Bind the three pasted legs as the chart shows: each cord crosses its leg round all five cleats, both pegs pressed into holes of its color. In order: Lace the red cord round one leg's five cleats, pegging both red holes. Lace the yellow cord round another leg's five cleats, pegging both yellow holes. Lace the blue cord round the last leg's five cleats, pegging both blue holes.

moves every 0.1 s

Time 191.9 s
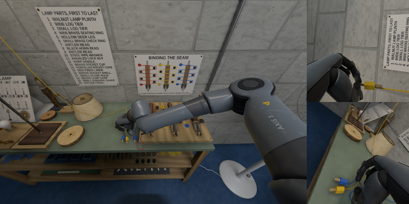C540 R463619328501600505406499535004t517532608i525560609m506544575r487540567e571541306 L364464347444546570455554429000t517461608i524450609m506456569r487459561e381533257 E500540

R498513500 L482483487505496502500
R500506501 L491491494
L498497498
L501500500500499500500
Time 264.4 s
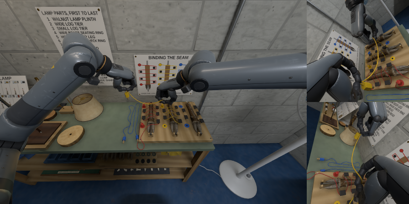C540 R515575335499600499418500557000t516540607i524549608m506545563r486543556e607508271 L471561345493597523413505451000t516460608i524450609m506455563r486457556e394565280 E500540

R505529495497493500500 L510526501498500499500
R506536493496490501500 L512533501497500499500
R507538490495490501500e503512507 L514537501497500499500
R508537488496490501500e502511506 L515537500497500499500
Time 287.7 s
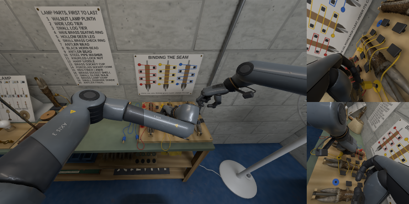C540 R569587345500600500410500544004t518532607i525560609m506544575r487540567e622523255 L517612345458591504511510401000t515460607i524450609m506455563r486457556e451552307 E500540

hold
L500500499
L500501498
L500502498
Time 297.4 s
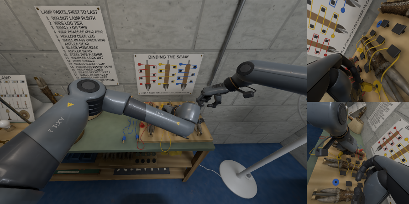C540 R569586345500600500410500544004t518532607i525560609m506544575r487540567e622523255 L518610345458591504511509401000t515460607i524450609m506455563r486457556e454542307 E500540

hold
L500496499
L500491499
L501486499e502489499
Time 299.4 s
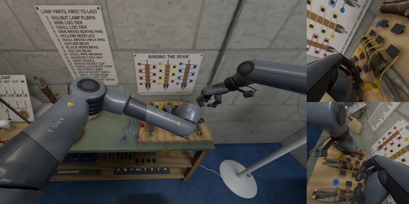C540 R569586345500600500410500544004t518532607i525560609m506544575r487540567e622523255 L518610345458591504511509401000t515460607i524450609m506455563r486457556e454542307 E500540

L498501502
L496503503
L496503503
L497503502
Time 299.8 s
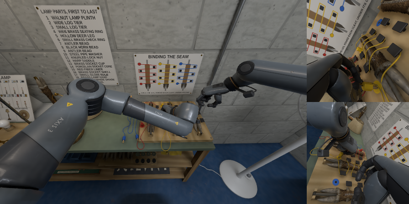C540 R569586345500600500410500544004t518532607i525560609m506544575r487540567e622523255 L517611346458591504511509401000t515460607i524450609m506455563r486457556e453542307 E500540

L498502501
L498502501
L498502501
L498502501
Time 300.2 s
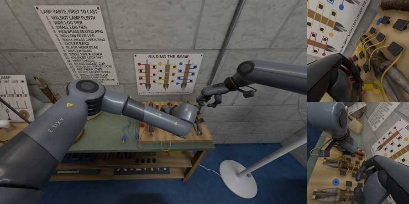C540 R569586345500600500410500544004t518532607i525560609m506544575r487540567e622523255 L516612347458591504511509401000t515460607i524450609m506455563r486457556e452542307 E500540

L498502501
L499502501
L499502500
L500502500
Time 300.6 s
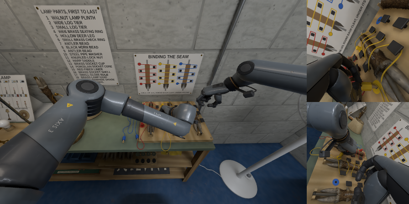C540 R569586345500600500410500544004t518532607i525560609m506544575r487540567e622523255 L516613347458591504511509401000t515460607i524450609m506455563r486457556e452543307 E500540

L500502500
hold
hold
hold
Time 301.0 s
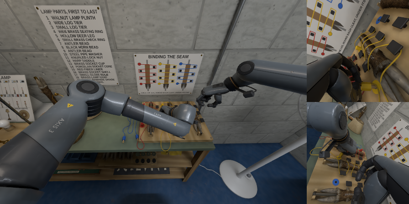C540 R569586345500600500410500544004t518532607i525560609m506544575r487540567e622523255 L516614347458591504511509401000t515459607i524450609m506455563r486457556e452543307 E500540

hold
hold
hold
hold
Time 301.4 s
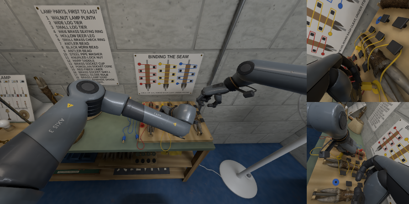C540 R569586345500600500410500544004t518532607i525560609m506544575r487540567e622523255 L516614347458591504511509401000t515459607i524450609m506455563r486457556e452543307 E500540

hold
hold
hold
hold
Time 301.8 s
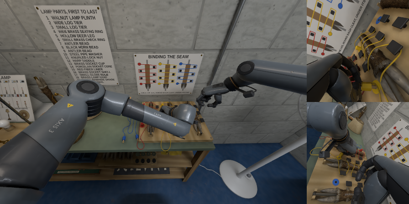C540 R569586345500600500410500544004t518532607i525560609m506544575r487540567e622523255 L516614347458591504511509401000t515459607i524450609m506455563r486457556e452543307 E500540

hold
hold
hold
hold
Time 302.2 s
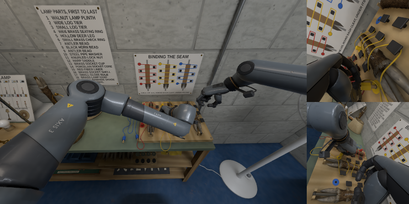C540 R569586345500600500410500544004t518532607i525560609m506544575r487540567e622523255 L516614347458591504511509401000t515459607i524450609m506455563r486457556e452543307 E500540

L501500499
L502500498
L503500497
L504499497
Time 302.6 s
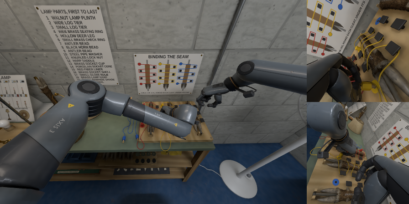C540 R569586345500600500410500544004t518532607i525560609m506544575r487540567e622523255 L516614346458591504511509401000t515459607i524450609m506455563r486457556e453543307 E500540

L505500497
L506501497
L507501498
L507502499e509499499
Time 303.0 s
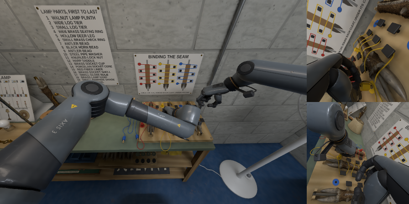C540 R569586345500600500410500544004t518532607i525560609m506544575r487540567e622523255 L520614345458591504511509401000t515459607i524450609m506455563r486457556e455544307 E500540

L507503499
L505504500
L502505500
L499506500
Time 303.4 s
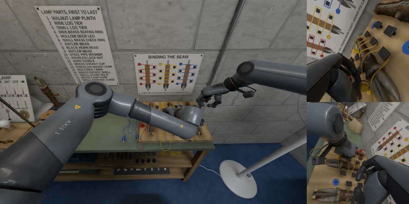C540 R569586345500600500410500544004t518532607i525560609m506544575r487540567e622523255 L522615345458591504511509401000t515459607i524451609m506455563r486457556e458544306 E500540

L496506501
L494505501
L492505501
L492504501
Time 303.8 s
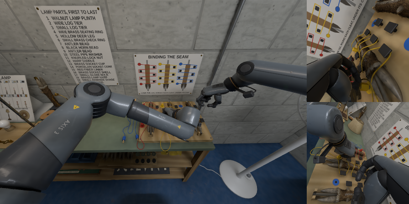C540 R569586345500600500410500544004t518532607i525560609m506544575r487540567e622523255 L519616345458591504511509401000t515459606i524451609m506455563r486457556e456544307 E500540

L493502501
L494502500
L495502500
L495502501
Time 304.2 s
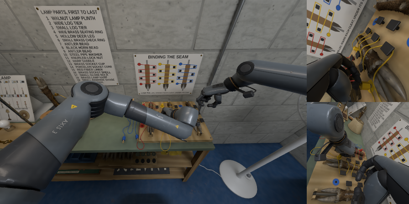C540 R569586345500600500410500544004t518532607i525560609m506544575r487540567e622523255 L518616346458591504511509401000t515459606i524451609m506455563r486457556e454544307 E500540

L496502501500499500500
hold
hold
hold
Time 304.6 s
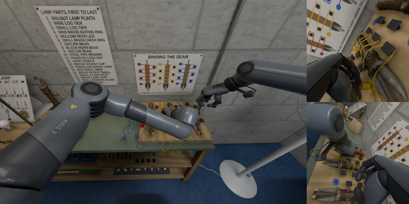C540 R569586345500600500410500544004t518532607i525560609m506544575r487540567e622523255 L518616346458591504512509401000t515459606i524451609m506455563r486457556e454544307 E500540

hold
hold
hold
hold
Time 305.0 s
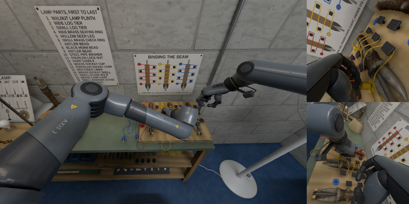C540 R569586345500600500410500544004t518532607i525560609m506544575r487540567e622523255 L518616346458591504512509401000t515459606i524451608m506455563r486457556e454544307 E500540

hold
hold
hold
hold
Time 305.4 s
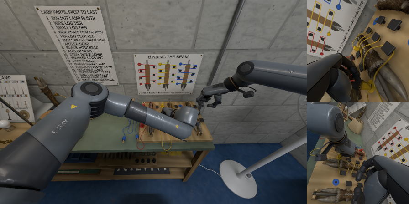C540 R569586345500600500410500544004t518532607i525560609m506544575r487540567e622523255 L518616346458591504512509401000t515459606i524451608m506455563r486457556e454544307 E500540

hold
hold
hold
R500500500
